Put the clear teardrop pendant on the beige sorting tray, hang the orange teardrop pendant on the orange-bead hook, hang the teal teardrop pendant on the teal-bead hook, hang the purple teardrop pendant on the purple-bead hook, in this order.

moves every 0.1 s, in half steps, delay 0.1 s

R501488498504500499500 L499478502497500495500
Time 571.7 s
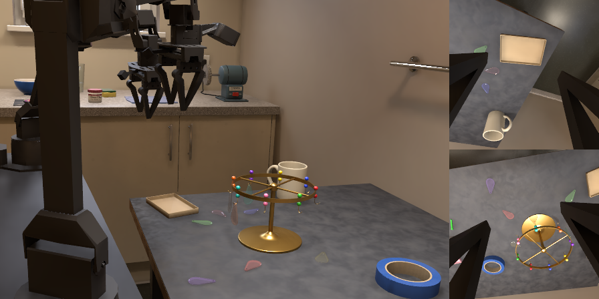C514 R484534469500600499460501592066 L458547526499600501460499592066

L508476502497500489500
L520474503497502479500
L551486503500504461500
L582502501505508441476
L607526495509514428500
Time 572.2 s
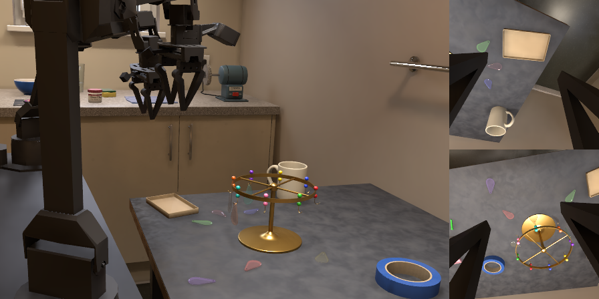C514 R484534469500600499460501592066 L461548526505600502461500592066

L620552486512524423500
L617562473514534425500
L607562462513544427500
L591572445511552435500
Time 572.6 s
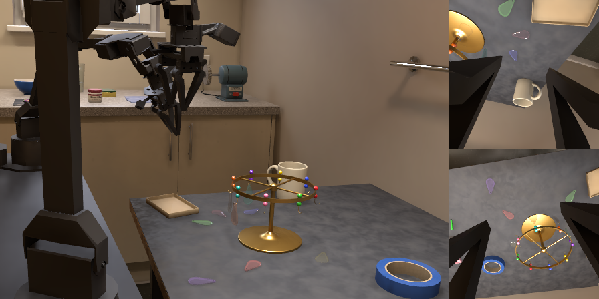C514 R484534469500600499460501592066 L479558525540591507470506595042

L572586430509562442500
L554590421508564454500
L542590420505560464500
L537576429503550474500
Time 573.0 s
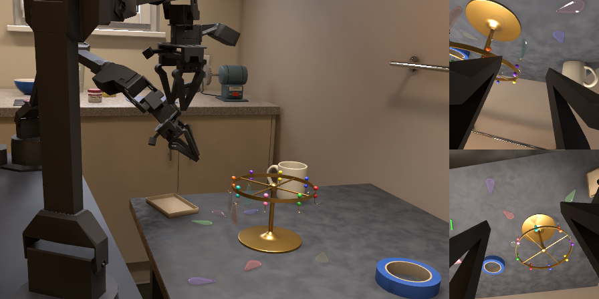C514 R484534469500600499460501592066 L492571516567574496501505600042

L537558439501538480500
L536538456500526485500
L537520470496514491500
L534502482
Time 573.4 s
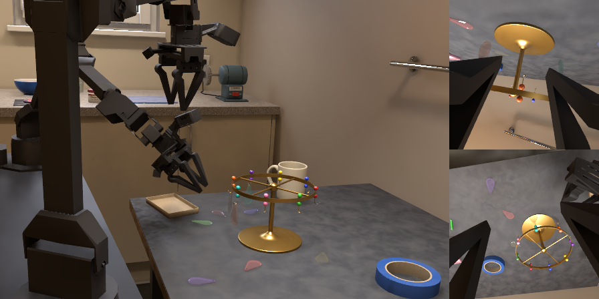C514 R484534469500600499460501592066 L497584507572567481524501597042

L526490488
L519484492495502495500
hold
hold
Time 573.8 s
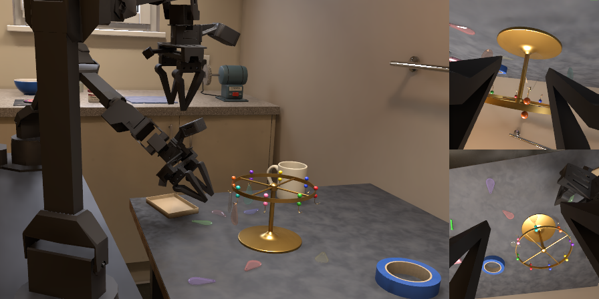C514 R484534469500600499460501592066 L500588505572566479526502596042

hold
L512478495497500495494
L530488497
L550496499497496497500
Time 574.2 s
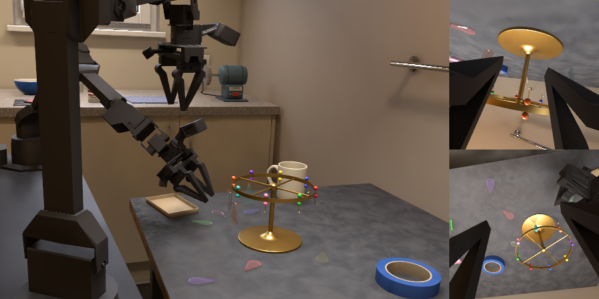C514 R484534469500600499460501592066 L500588505572566479527502596036

L564504502
L565506505495494497500
L555502504495496497500
L545496503
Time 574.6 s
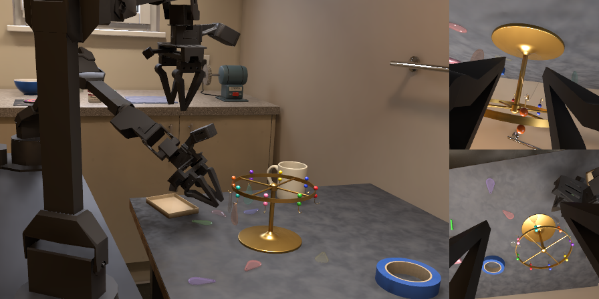C514 R484534469500600499460501592066 L507591505572566479526502597036

L532488502
L524484502
L516480500
hold
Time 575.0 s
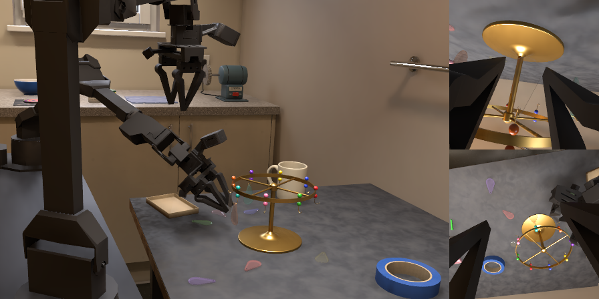C514 R484534469500600499460501592066 L511593506573566479525503597036

hold
hold
L509476498497498497497
L509476498497498497496
hold
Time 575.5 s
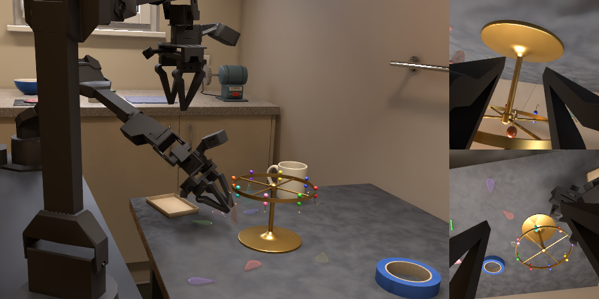C514 R484534469500600499460501592066 L512594506572566479525503597033

L509476498497500495497
hold
L509476498497500495497
hold
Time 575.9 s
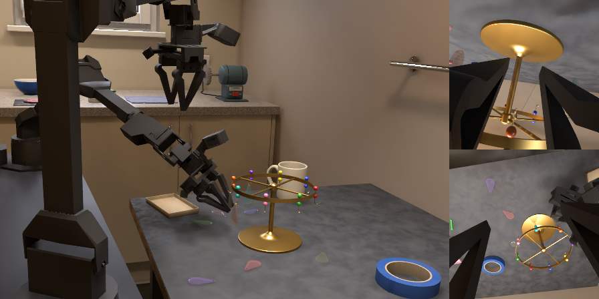C514 R484534469500600499460501592066 L512593506572566480524503597029

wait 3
L501454496496500493500
L493434496494500490500
L484428498
L480426499
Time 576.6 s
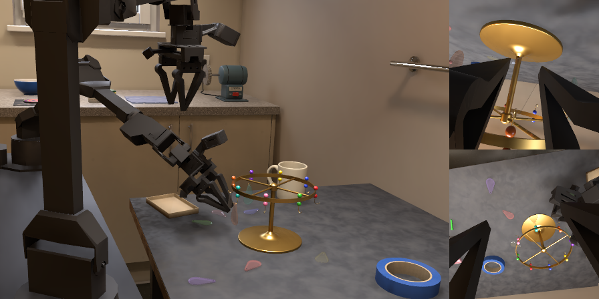C514 R484534469500600499460501592066 L511594506573566480524503597027

L480422499492502492500
L480420497
L485420496
L488420497
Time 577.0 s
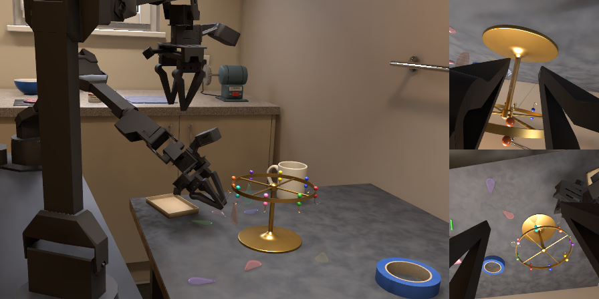C514 R484534469500600499460501592066 L507592507572566480524503597027

L490418497494500490500
L490416499
L487414501
L485414502
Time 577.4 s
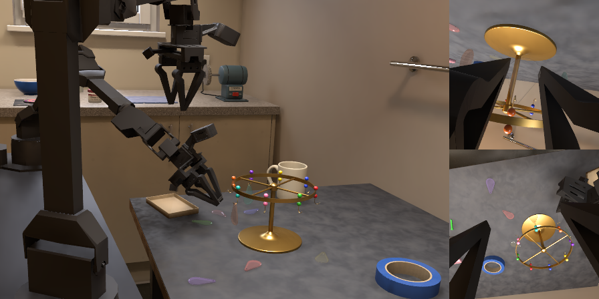C514 R484534469500600499460501592066 L505590508572566480524503597027

hold
L495424497
L499430496
hold
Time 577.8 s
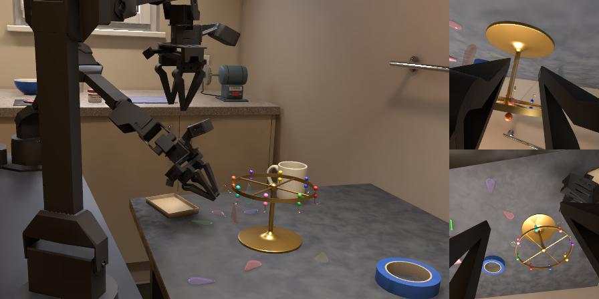C514 R484534469500600499460501592066 L503588509573566480524503597027

L499434496494500492500
L489432501493498494500
L477430515495494497500
L461432546494482507500
L452436580493466519500
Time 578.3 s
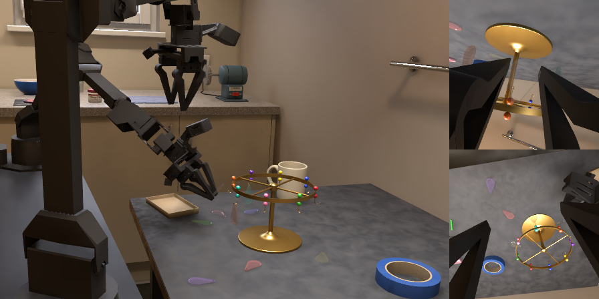C514 R484534469500600499460501592066 L502588510572567481523503597027

L447446608494454531500
L447456623493444542500
L449462615491444549500
L446468595487446557500
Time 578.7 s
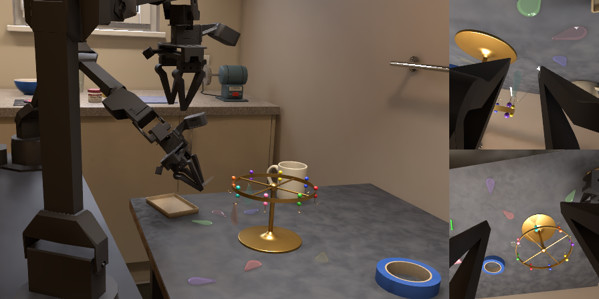C514 R484534469500600499460501592066 L493588523562578495502505600027

L437488572483452564500
L431500550480458567500
L432502530477466564500
L436506514476474560500
